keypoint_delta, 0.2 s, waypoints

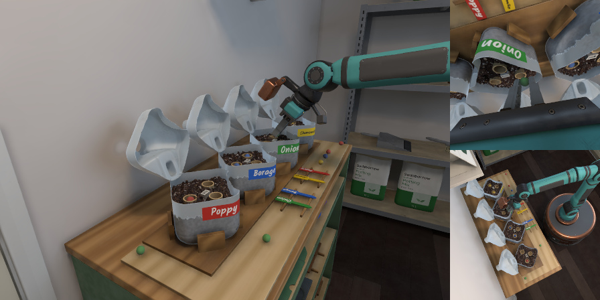R 169 271 866, -49 82 30, -52 0 -85, 17. Camera 436, -1 36 93, 100 2 0

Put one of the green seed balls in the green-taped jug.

R503515568498500498502501506
